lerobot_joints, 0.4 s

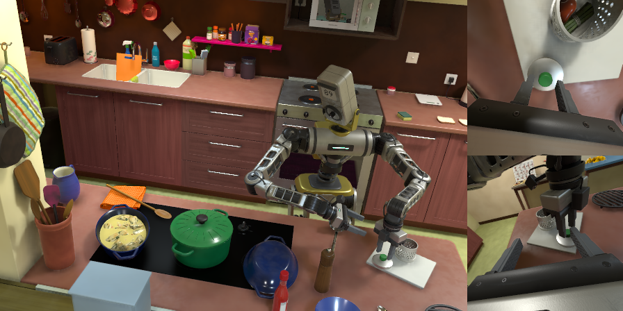R joints 62 37 -66 95 -64 37 -50, 500 22 127, 17 94 -30, 98 -18 0, 90. L joints 84 14 -77 55 -101 95 163, 576 103 58, 0 0 -100, 84 54 0, 40. Torso joints 430. Base. Camera 1884 -538 1131, -89 3 -46, 0 100 6
{"right_j1.pos": 61.9, "right_j2.pos": 37.1, "right_j3.pos": -66.2, "right_j4.pos": 94.9, "right_j5.pos": -64.0, "right_j6.pos": 37.3, "right_j7.pos": -50.3, "right_grip.pos": 82, "left_j1.pos": 83.7, "left_j2.pos": 13.6, "left_j3.pos": -77.4, "left_j4.pos": 54.7, "left_j5.pos": -101.5, "left_j6.pos": 95.1, "left_j7.pos": 162.6, "left_grip.pos": 37, "t1.pos": 430.4, "forward.pos": 0.0, "left.pos": 0.0, "turn_left.pos": 0.0}

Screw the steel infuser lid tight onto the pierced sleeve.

{"right_j1.pos": 61.9, "right_j2.pos": 37.1, "right_j3.pos": -66.2, "right_j4.pos": 94.9, "right_j5.pos": -64.0, "right_j6.pos": 37.3, "right_j7.pos": -50.3, "right_grip.pos": 82, "left_j1.pos": 81.8, "left_j2.pos": 13.8, "left_j3.pos": -78.1, "left_j4.pos": 55.0, "left_j5.pos": -102.3, "left_j6.pos": 93.1, "left_j7.pos": 162.7, "left_grip.pos": 37, "t1.pos": 430.4, "forward.pos": 0.1, "left.pos": 0.0, "turn_left.pos": 0.0}
